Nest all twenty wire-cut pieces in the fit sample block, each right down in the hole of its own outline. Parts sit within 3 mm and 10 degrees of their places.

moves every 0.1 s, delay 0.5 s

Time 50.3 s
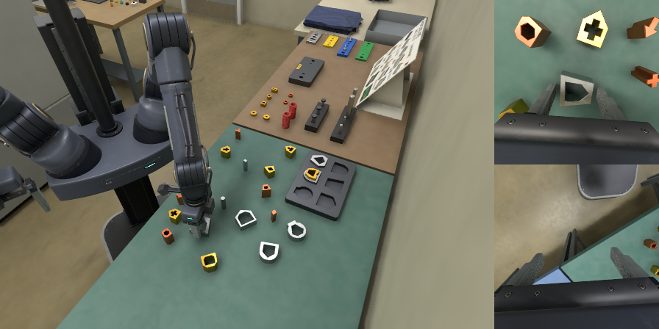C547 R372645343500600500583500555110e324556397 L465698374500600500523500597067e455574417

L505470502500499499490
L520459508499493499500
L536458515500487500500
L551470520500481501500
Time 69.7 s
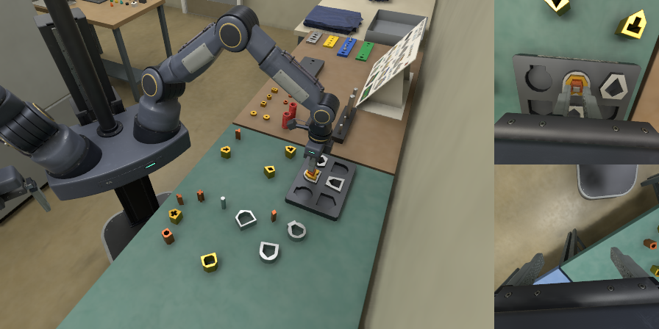C547 R373645343500600500583500555110e324556397 L552685421500600500545500589019e493583447

L446514509500474500500
L464517506500483500500
L480515504500490501500
L493508501
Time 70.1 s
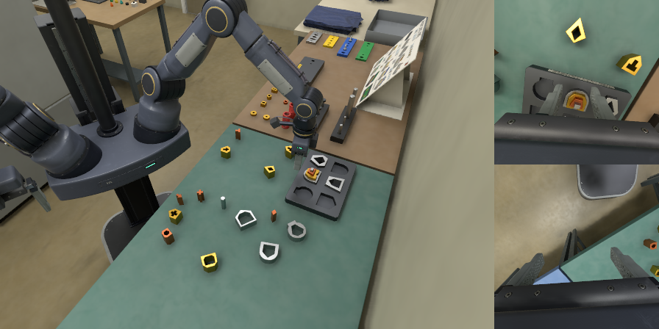C547 R372645343500600500583500555110e324556397 L538682424500600500522500598046e485574449

L499503501
hold
hold
hold
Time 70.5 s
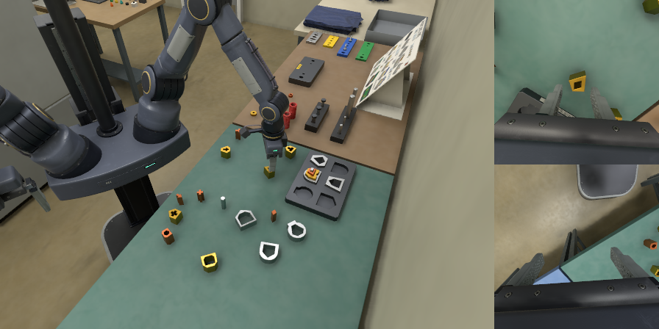C547 R372645343500600500583500555110e324556397 L517688427501600500489500599046e476567449

L499506500
L499512499
L499513499
L499510500500500500460
L499506501500500499460
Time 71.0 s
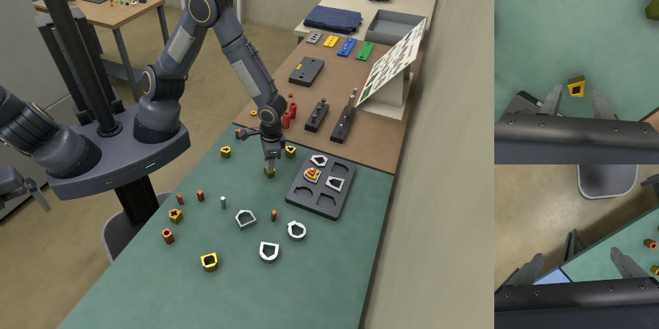C547 R372645343500600500583500555110e324556397 L517690427500600500487500599046e476568448

L499501501500500499460
L499499500500500500500
hold
L500500501500500500464
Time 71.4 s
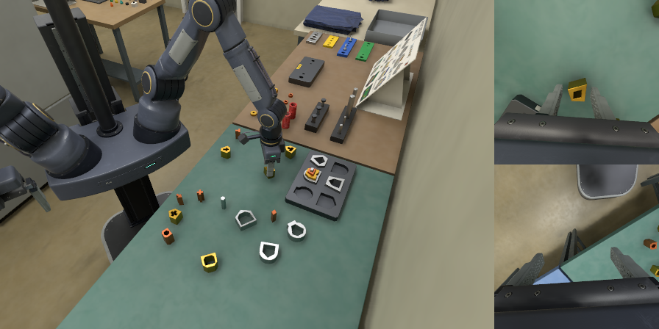C547 R373645343500600500583500555110e324556397 L517694426500600500487500599046e478570446

hold
hold
L500497501
L501484501
